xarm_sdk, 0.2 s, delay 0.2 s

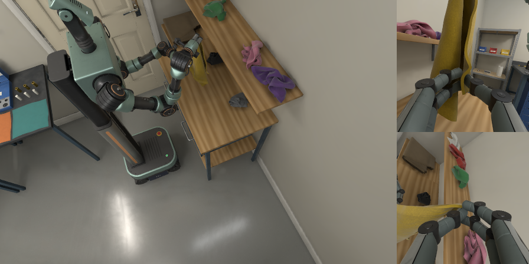R 546 -53 1332, 61 73 -32, 52 -6 85, 0, tips 0 -1 144, 12 7 146, -12 -1 144. L 503 20 1103, 42 -91 9, -91 -41 7, 0, tips 0 9 147, 12 -9 148, -12 -6 147. Base. Camera 263 -921 2148, 11 43 -90, 93 -36 -6
right.set_servo_cartesian([546.1, -52.6, 1332.0, 110.8, -24.5, 131.3])
right.set_gripper_position(0)
right.move_thumb(0.0, -0.9, 144.5)
right.move_index(11.5, 7.0, 146.1)
right.move_middle(-11.5, -0.5, 144.5)
left.set_servo_cartesian([502.6, 20.1, 1103.3, 40.4, -83.6, 74.1])
left.set_gripper_position(0)
left.move_thumb(0.0, 8.8, 146.9)
left.move_index(11.5, -8.8, 148.0)
left.move_middle(-11.5, -6.3, 147.1)
base.move(0.0, 0.0, 0.0)

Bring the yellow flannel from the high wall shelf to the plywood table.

right.set_servo_cartesian([549.4, -65.8, 1295.3, 118.4, -30.9, 126.7])
right.move_thumb(0.0, 19.2, 131.5)
right.move_index(11.5, -9.0, 138.1)
right.move_middle(-11.5, -12.0, 138.3)
left.set_servo_cartesian([513.8, 36.9, 1109.5, 163.5, -86.1, -51.1])
left.move_thumb(0.0, -16.8, 132.1)
left.move_index(11.5, 12.8, 137.9)
left.move_middle(-11.5, 12.0, 137.7)
base.move(0.1, 0.1, 0.0)
